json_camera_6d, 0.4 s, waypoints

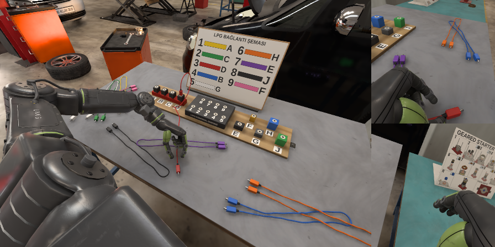R 608 232 251, -11 59 80, 78 -45 43, 96, tips 15 -12 123, 21 106 124, 4 106 125, -13 107 122, -28 104 102. L -31 114 615, 8 99 9, -99 9 -9, 12, tips 15 -28 124, 15 -66 125, 6 -43 74, -10 -40 66, -21 -40 59. Base. Head 42 45. Camera 1378, 0 -70 -71
{"right": {"position": [0.608, 0.232, 0.251], "rotation": [-0.611, -0.673, 0.416, 0.784, -0.445, 0.432], "gripper": 0.096, "thumb": [0.015, -0.012, 0.123], "index": [0.021, 0.106, 0.124], "middle": [0.004, 0.106, 0.125], "ring": [-0.013, 0.107, 0.122], "little": [-0.028, 0.104, 0.102]}, "left": {"position": [-0.031, 0.114, 0.615], "rotation": [0.092, 0.080, -0.993, -0.993, 0.085, -0.085], "gripper": 0.012, "thumb": [0.015, -0.028, 0.124], "index": [0.015, -0.066, 0.125], "middle": [0.006, -0.043, 0.074], "ring": [-0.010, -0.040, 0.066], "little": [-0.021, -0.040, 0.059]}, "base": [0.000, 0.000, 0.000], "head": [0.726, 0.790]}

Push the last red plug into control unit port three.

{"right": {"position": [0.608, 0.231, 0.251], "rotation": [-0.611, -0.674, 0.415, 0.784, -0.445, 0.432], "gripper": 0.096, "thumb": [0.015, -0.012, 0.123], "index": [0.021, 0.106, 0.124], "middle": [0.004, 0.106, 0.125], "ring": [-0.013, 0.107, 0.122], "little": [-0.028, 0.104, 0.102]}, "left": {"position": [-0.030, 0.142, 0.610], "rotation": [0.093, 0.079, -0.993, -0.993, 0.085, -0.086], "gripper": 0.011, "thumb": [0.016, -0.028, 0.124], "index": [0.015, -0.066, 0.126], "middle": [0.006, -0.044, 0.074], "ring": [-0.010, -0.040, 0.066], "little": [-0.021, -0.040, 0.059]}, "base": [0.000, 0.000, 0.000], "head": [0.723, 0.790]}
